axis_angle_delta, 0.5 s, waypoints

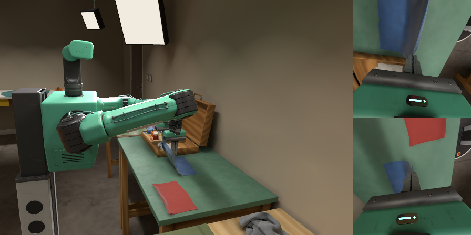R 536 50 137, 0 0 -100, -100 -3 0, 3. L 532 243 138, 0 0 -100, -100 -4 0, 2. Base. Camera 150 -1209 648, 29 93 -24, 96 -29 3

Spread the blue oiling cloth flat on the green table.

right position: -3.9 -0.1 -3.5; rotation: -0.51 0.86 0.01 0.1; gripper: 0.5
left position: -3.9 0.0 -3.5; rotation: 0.08 -0.15 0.99 0.5; gripper: 0.5
base: 0.0 0.0 0.0
